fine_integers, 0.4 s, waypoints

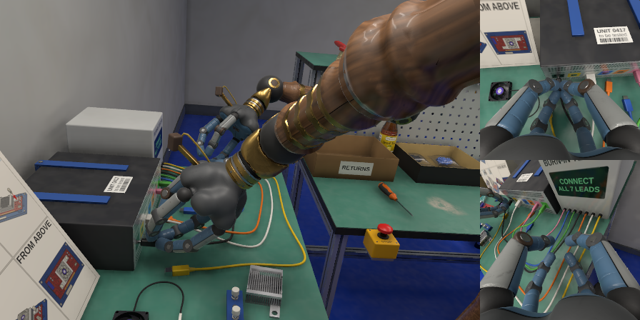R 671 -433 60, 63 54 -56, -18 -59 -78, 36, tips 0 -28 179, 28 0 179, 0 27 179, -27 0 179. L 782 -74 61, 69 -12 -71, 38 -78 50, 7, tips 0 13 179, 13 0 179, -4 -14 180, -14 -1 180. Camera 745 492 454, -15 -91 -39, -99 13 8
67126,-43277,6010,-21677,5796,-6687,3581,0,-2791,17915,2750,2,17896,0,2750,17896,-2747,2,17895,78228,-7446,6055,24950,8008,9520,744,0,1272,17937,1314,-2,17947,-408,-1432,17960,-1446,-113,17967

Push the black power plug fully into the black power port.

67184,-43286,5962,-21679,5801,-6678,3584,0,-2778,17911,2787,2,17912,0,2786,17911,-2784,2,17910,79458,-7293,6303,24867,8016,9694,0,0,1220,17912,1241,14,17915,87,-261,17370,-267,-369,17274
